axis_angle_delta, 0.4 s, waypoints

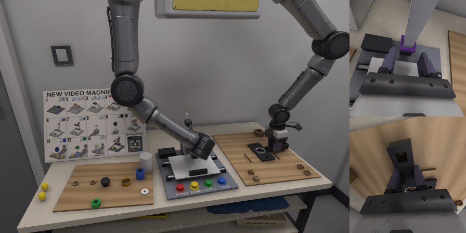R 19 -407 39, -1 -10 -100, -100 7 0, 29. L 47 18 86, 87 -2 -49, -2 -100 1, 52. Base. Camera -713 288 584, 88 -24 -41, -25 -97 1

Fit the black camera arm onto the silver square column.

right position: 0.0 0.0 0.1; rotation: 0.49 -0.83 0.28 0.1; gripper: 1.9
left position: -3.2 1.2 1.1; rotation: -0.31 0.72 0.62 4.1
base: 0.0 0.0 0.0
